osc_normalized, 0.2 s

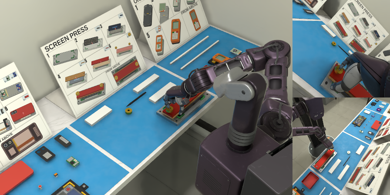R 466 -137 63, 1 1 -100, 97 25 1, 31, tips 13 5 104, 14 61 104, 5 37 62, -8 34 55, -18 33 50. Base. Camera -380 608 1105, 61 -44 -66, -59 -81 0

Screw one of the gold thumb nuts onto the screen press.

[-0.005, -0.001, -0.016, 0.000, 0.000, 0.000, 0.05, 0.000, 0.000, 0.000, -0.004, 0.023, 0.001, 0.000, 0.000, 0.000, 0.000, 0.000, 0.000, 0.000, 0.000, 0.000, 0.000, 0.000, 0.000]
